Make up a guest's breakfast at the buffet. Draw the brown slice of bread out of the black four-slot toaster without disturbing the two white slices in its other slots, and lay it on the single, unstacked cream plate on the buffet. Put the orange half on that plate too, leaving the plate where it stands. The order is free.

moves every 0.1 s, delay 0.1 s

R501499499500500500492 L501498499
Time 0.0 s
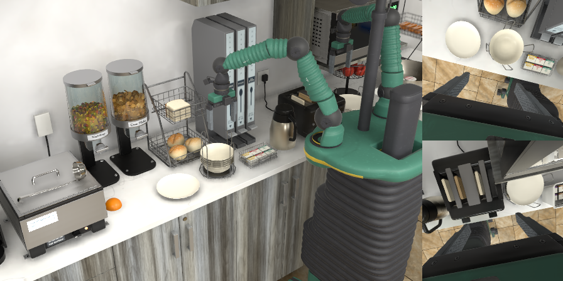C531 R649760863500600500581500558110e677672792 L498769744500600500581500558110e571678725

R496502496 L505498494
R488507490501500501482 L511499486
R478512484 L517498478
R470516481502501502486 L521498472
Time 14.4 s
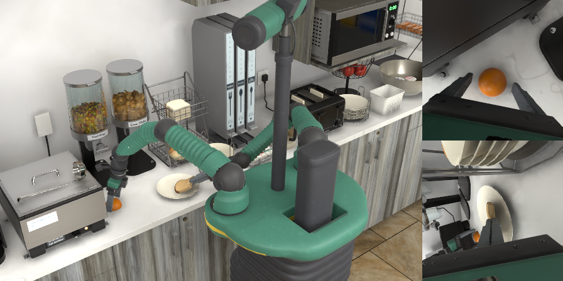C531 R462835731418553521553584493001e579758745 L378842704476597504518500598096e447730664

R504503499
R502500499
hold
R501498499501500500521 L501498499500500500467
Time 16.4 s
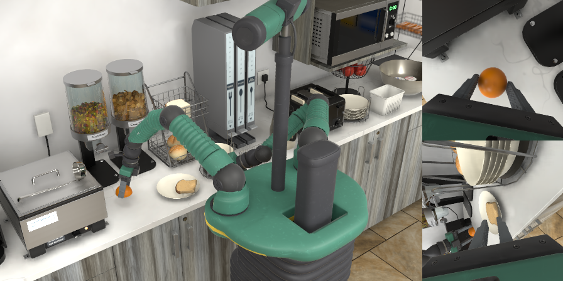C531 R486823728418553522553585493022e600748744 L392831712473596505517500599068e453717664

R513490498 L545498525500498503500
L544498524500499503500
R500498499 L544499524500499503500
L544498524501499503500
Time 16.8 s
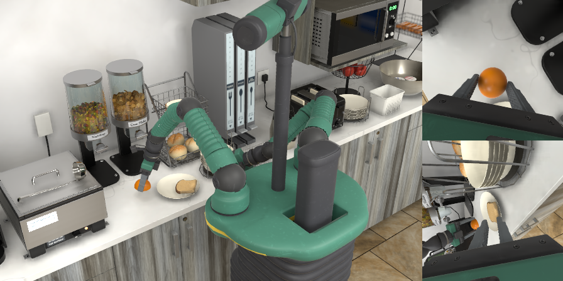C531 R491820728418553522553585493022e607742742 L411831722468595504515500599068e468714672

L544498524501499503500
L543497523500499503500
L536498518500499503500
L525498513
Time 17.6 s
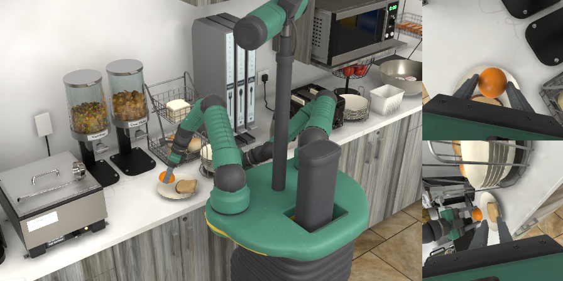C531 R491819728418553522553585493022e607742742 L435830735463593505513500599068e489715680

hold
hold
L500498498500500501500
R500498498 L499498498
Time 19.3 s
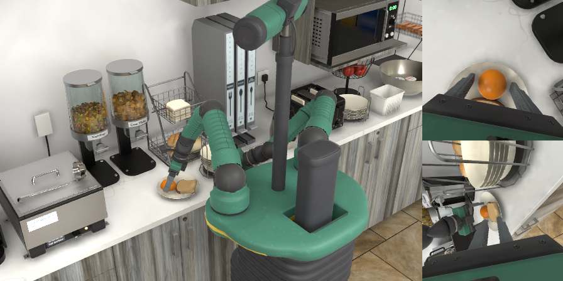C531 R491819728418553522553585493022e607742742 L435840735463593505513500599086e488722683

L500486498
L500473498
L499459496
L497451492
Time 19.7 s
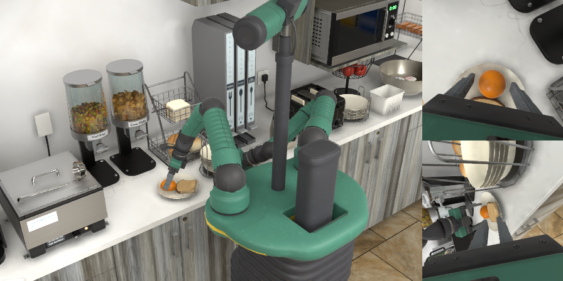C531 R491819728418553522553585493022e607742742 L435835735463593505513500599086e488718681

L495447486
L493449480
L493458481
L494469485
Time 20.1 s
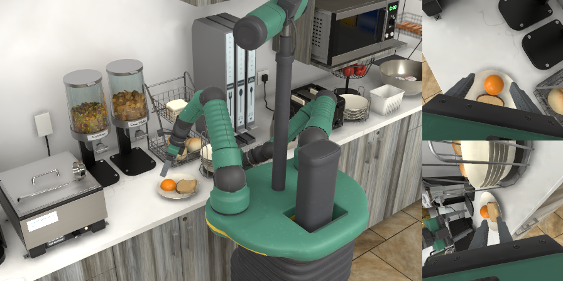C531 R491819728418553522553585493022e607742742 L434815730462593506513499599086e489702673

L496483491
hold
hold
hold
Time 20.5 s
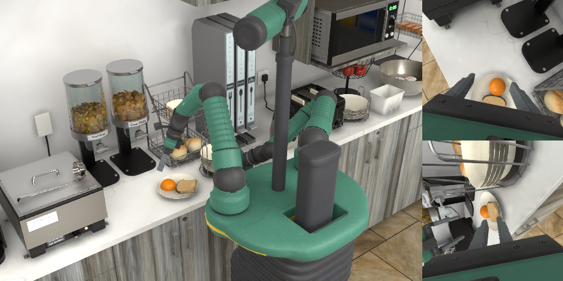C531 R491819727418553522553585493022e607742742 L432807727463593505513500599086e489697668

hold
hold
hold
hold
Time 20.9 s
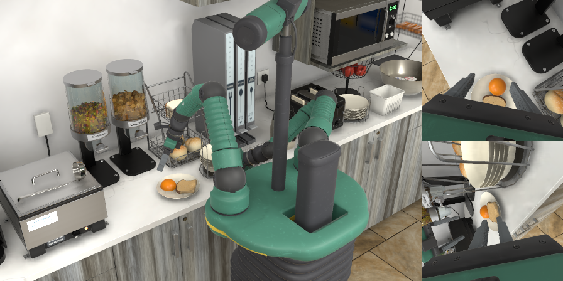C531 R491819728418553522553585493022e607742742 L432807727463593505513500599086e489697668

hold
hold
hold
hold
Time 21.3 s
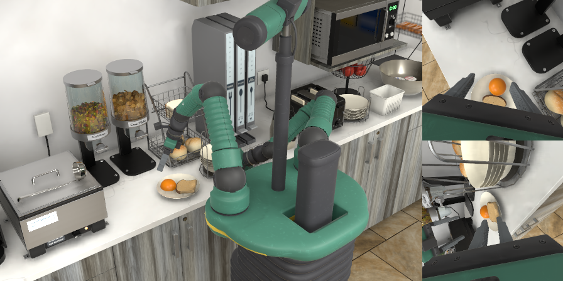C531 R491819728418553522553585493022e607742742 L432807727463593505513500599086e489697668

done
